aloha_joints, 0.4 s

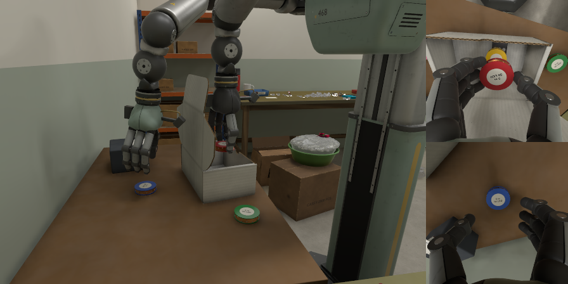R joints 90 -2 -126 56 -60 13 92, 645 -44 88, 10 -6 -99, 49 87 0, 72, tips 0 -46 145, 23 45 146, 0 44 147, -23 44 146. L joints 96 5 -117 100 -63 1 95, 437 -19 120, 0 0 -100, 0 100 0, 51, tips 0 35 145, 23 -25 146, 0 -34 147, -23 -27 146. Torso joints 801. Base. Camera 693 623 340, -31 -90 -30, -95 33 1
[1.674, 0.079, -2.036, 1.751, -1.099, 0.020, 1.651, 0.40, 0.000, 0.035, 0.145, 0.023, -0.025, 0.146, 0.000, -0.034, 0.147, -0.023, -0.027, 0.146, 1.577, -0.038, -2.199, 0.973, -1.041, 0.219, 1.613, 0.57, 0.000, -0.046, 0.145, 0.023, 0.045, 0.146, 0.000, 0.044, 0.147, -0.023, 0.044, 0.146, 0.801, 0.000, 0.000, 0.000]

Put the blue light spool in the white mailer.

[1.579, 0.051, -2.093, 1.644, -1.043, -0.030, 1.582, 0.29, 0.000, 0.024, 0.143, 0.023, -0.024, 0.146, 0.000, -0.022, 0.145, -0.023, -0.023, 0.145, 1.465, -0.079, -2.188, 0.825, -1.027, 0.189, 1.536, 0.56, 0.000, -0.045, 0.145, 0.023, 0.044, 0.146, 0.000, 0.043, 0.147, -0.023, 0.043, 0.146, 0.802, 0.000, 0.000, 0.000]
